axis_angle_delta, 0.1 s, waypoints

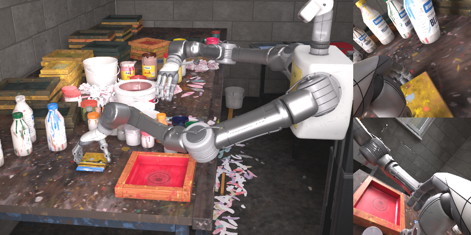R 600 -43 223, 8 36 -93, 20 91 37, 43, tips 14 21 134, 25 81 135, 7 80 135, -11 81 131. L 867 116 24, 0 -11 -99, -100 -5 0, 94, tips 9 8 133, 25 -101 135, 7 -102 135, -11 -103 132. Camera 367 1480 761, 12 -92 -37, -99 -13 -1

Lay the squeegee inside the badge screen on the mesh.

right position: -0.1 -0.1 0.0; thumb: 0.0 0.0 0.0; middle: 0.0 0.0 0.0; ring: 0.0 0.0 0.0
left position: -0.3 0.1 2.9; rotation: -0.90 -0.43 -0.01 0.6; gripper: 8.0; thumb: 0.1 -4.5 0.2; index: -0.2 2.6 -0.1; middle: 0.0 1.5 -0.1; ring: 0.0 0.3 0.0
